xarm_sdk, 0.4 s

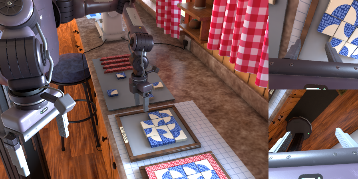R 468 -336 361, 0 0 -100, 0 -100 0, 110. L 407 262 70, 7 -5 -100, 84 -53 9, 60. Base. Camera 826 -625 762, -39 76 -53, 90 44 -2
right.set_servo_cartesian([467.6, -335.9, 360.8, -179.9, 0.1, 0.0])
right.set_gripper_position(850)
left.set_servo_cartesian([407.0, 261.5, 69.8, 175.0, 0.0, 57.8])
left.set_gripper_position(460)
base.move(0.0, 0.0, 0.0)

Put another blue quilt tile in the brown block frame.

right.set_servo_cartesian([468.3, -335.7, 360.6, -180.0, 0.1, 0.0])
left.set_servo_cartesian([350.8, 323.7, 69.1, 176.3, 0.1, 74.6])
base.move(-0.1, 0.1, 0.0)
